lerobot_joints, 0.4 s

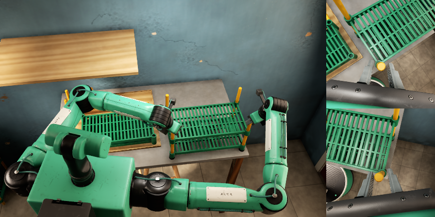R joints 78 91 -62 88 106 -86 -38, 509 -643 238, 35 26 -90, 59 -81 0, 32. L joints 98 -17 -80 92 -109 94 -102, 421 -282 243, 40 -21 -89, -49 -87 -2, 32. Torso joints 560. Base. Camera -440 -330 1363, 66 7 -75, 10 -99 0
{"right_j1.pos": 78.3, "right_j2.pos": 91.4, "right_j3.pos": -62.3, "right_j4.pos": 87.9, "right_j5.pos": 105.6, "right_j6.pos": -85.9, "right_j7.pos": -37.9, "right_grip.pos": 29, "left_j1.pos": 98.2, "left_j2.pos": -16.8, "left_j3.pos": -79.5, "left_j4.pos": 92.4, "left_j5.pos": -108.7, "left_j6.pos": 93.5, "left_j7.pos": -102.1, "left_grip.pos": 29, "t1.pos": 560.0, "forward.pos": 0.0, "left.pos": 0.0, "turn_left.pos": 0.0}

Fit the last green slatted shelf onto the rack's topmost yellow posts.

{"right_j1.pos": 80.2, "right_j2.pos": 92.6, "right_j3.pos": -60.1, "right_j4.pos": 86.6, "right_j5.pos": 106.0, "right_j6.pos": -90.5, "right_j7.pos": -39.0, "right_grip.pos": 29, "left_j1.pos": 108.2, "left_j2.pos": -16.8, "left_j3.pos": -77.2, "left_j4.pos": 96.0, "left_j5.pos": -98.5, "left_j6.pos": 94.1, "left_j7.pos": -96.1, "left_grip.pos": 29, "t1.pos": 559.5, "forward.pos": 0.0, "left.pos": 0.0, "turn_left.pos": 0.0}
